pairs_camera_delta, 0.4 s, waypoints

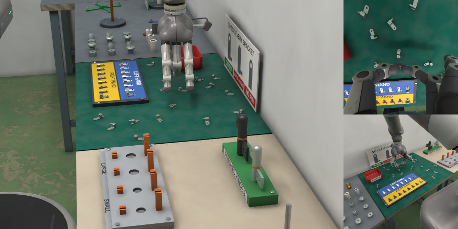R 13 -116 1642, 3 91 40, 5 40 -91, 1, tips 0 -14 158, 30 113 166, 0 10 160, -30 111 168. Camera 1446, -2 -90 -43

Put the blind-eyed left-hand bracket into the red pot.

position x=+13 y=-58 z=+102 rotation rx=+1.3 ry=+16.6 rz=+8.1 grip=-1 thumb thumb_x=+0 thumb_y=+3 thumb_z=-2 index index_x=+0 index_y=-2 index_z=+2 middle middle_x=+0 middle_y=-4 middle_z=-1 ring ring_x=+0 ring_y=+1 ring_z=-1
